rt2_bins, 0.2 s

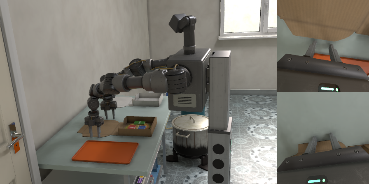R 670 -210 18, 2 -10 -99, -98 -19 0, 42. L 634 96 20, 0 11 -99, -100 -5 0, 42. Base. Camera -242 1574 804, 34 -89 -29, -94 -34 -7

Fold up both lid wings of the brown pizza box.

0 128 131 124 128 129 128 158 128 126 124 128 129 127 157 128 128 128
